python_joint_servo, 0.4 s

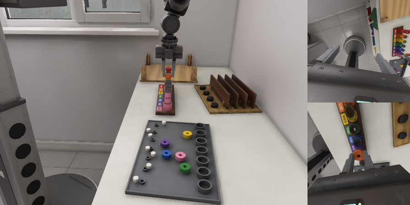R joints 62 67 -90 107 -67 -17 98, 386 -454 155, 0 0 -100, 47 -88 -1, 28. L joints 133 -8 -134 106 -32 29 -157, 458 10 417, 0 0 -100, 0 -100 0, 110. Torso joints 909. Camera -478 -911 473, 77 47 -42, 52 -85 0
right.servo_j([1.085, 1.172, -1.578, 1.859, -1.177, -0.297, 1.710])
right.gripper.move(0.028)
left.servo_j([2.319, -0.139, -2.332, 1.858, -0.562, 0.505, -2.748])
left.gripper.move(0.110)
torso.move(0.909)

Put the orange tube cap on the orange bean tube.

right.servo_j([1.172, 0.921, -1.549, 1.596, -1.275, -0.242, 1.718])
right.gripper.move(0.000)
left.servo_j([2.318, -0.139, -2.333, 1.857, -0.562, 0.505, -2.748])
